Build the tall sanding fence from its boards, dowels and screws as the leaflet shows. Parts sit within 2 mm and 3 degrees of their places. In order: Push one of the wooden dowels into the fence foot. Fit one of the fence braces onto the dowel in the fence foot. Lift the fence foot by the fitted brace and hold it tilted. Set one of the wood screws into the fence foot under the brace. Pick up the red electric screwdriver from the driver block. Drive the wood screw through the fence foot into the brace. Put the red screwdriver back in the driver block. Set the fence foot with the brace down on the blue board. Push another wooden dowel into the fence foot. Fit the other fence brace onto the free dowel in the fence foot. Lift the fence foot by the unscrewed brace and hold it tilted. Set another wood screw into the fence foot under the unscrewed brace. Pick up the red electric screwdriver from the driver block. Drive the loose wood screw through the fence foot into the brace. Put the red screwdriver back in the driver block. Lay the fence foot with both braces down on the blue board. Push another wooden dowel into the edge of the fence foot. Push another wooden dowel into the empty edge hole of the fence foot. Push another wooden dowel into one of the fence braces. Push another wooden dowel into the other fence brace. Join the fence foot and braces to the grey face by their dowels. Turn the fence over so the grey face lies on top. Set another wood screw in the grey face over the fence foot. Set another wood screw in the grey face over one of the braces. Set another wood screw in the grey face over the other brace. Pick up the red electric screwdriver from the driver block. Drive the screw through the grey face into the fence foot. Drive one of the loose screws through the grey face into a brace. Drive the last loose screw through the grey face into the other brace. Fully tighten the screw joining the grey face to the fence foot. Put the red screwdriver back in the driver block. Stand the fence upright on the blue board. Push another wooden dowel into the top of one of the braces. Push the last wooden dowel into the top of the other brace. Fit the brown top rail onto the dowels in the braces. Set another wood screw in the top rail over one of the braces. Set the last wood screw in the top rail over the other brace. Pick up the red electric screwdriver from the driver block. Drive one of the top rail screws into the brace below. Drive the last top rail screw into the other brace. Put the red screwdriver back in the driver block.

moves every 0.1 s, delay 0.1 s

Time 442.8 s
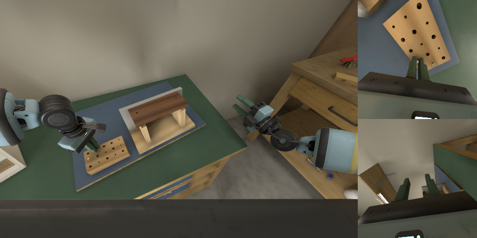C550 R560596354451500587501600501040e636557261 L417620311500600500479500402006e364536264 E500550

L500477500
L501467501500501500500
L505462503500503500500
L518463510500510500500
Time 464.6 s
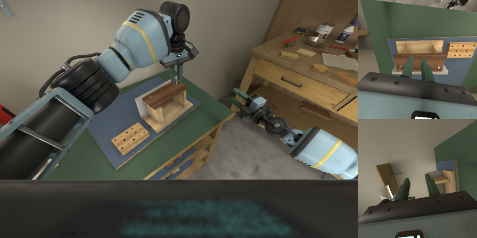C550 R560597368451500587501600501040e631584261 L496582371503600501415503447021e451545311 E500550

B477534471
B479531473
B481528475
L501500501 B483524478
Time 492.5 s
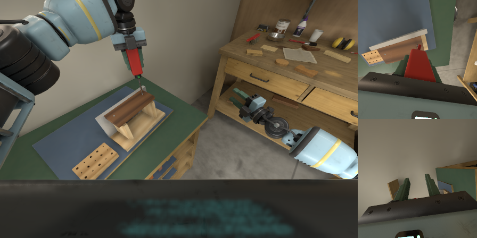C550 R560597368451500587501600501040e630584258 L455571377501600499589500545042e424530310 E500550

L500515501
hold
L501515501
hold
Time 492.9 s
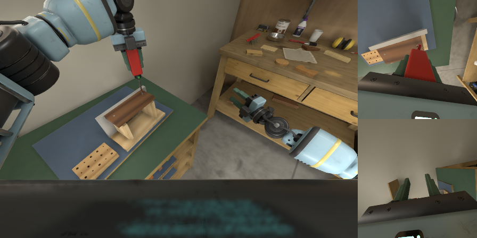C550 R560597368451500587501600501040e630584258 L455571378502600499589499545042e423531310 E500550

L501515500
hold
hold
L501515501
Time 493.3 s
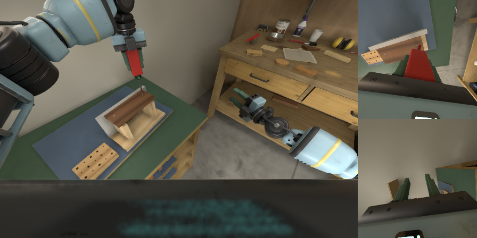C550 R560597368451500587501600501040e630584258 L455572377501600499589499545042e423531310 E500550

hold
L501515500
L501515500
hold
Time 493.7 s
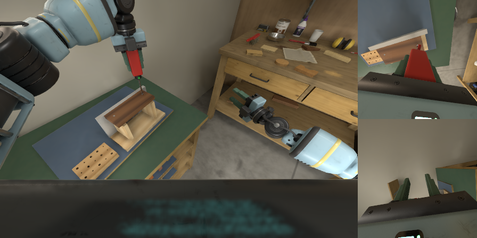C550 R560597368451500587501600501040e630584258 L455572377501600499589499545042e423531310 E500550

L501515501
L501515501
hold
L501515500
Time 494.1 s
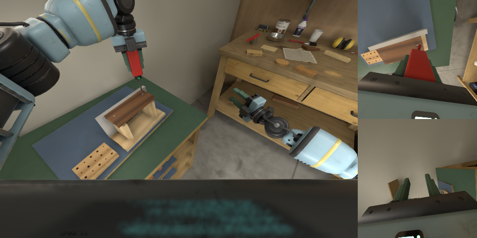C550 R560597368451500587501600501040e630584258 L455572377501600499589499545042e423531310 E500550

L501515500
L501516500
hold
hold
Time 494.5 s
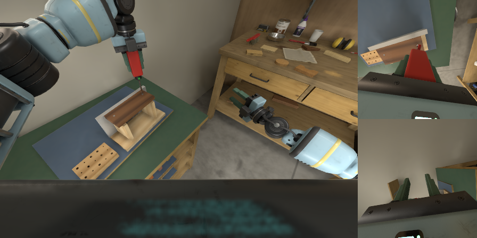C550 R560597368451500587501600501040e630584258 L455572377501600499589499546042e422531310 E500550

L501516501
hold
L501516500
L501516500
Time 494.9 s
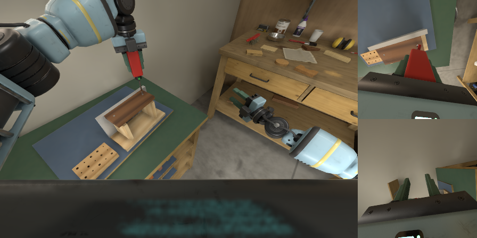C550 R560597368451500587501600501040e630584258 L455573377501600499589499546042e423531310 E500550

hold
L500516501
hold
L501517500
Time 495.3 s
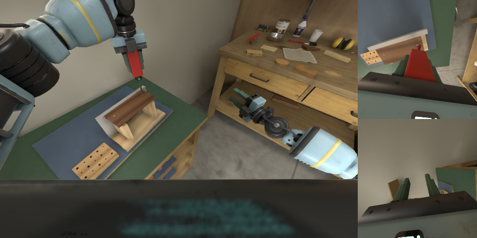C550 R560597368451500587501600501040e630584258 L455573377502600499589499546042e422532310 E500550

hold
hold
L501517501
hold
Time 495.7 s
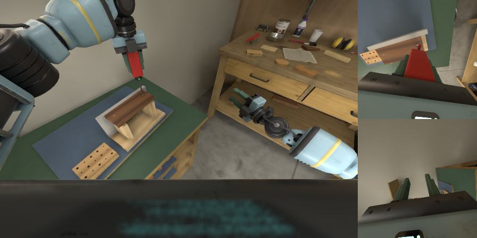C550 R560597368451500587501600501040e630584259 L455573377501600499589499546042e422532310 E500550

hold
hold
hold
L501518500
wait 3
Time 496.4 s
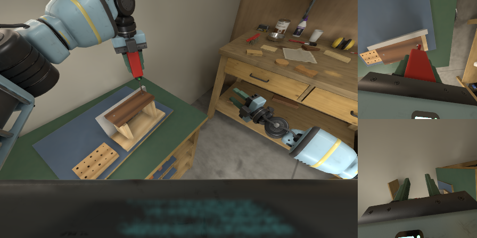C550 R560597368451500587501600501040e630584259 L455573377501600499588499547042e422532310 E500550

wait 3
L500510501
L500500501
L500485500e504489499
L500471497e505481497
L500466486
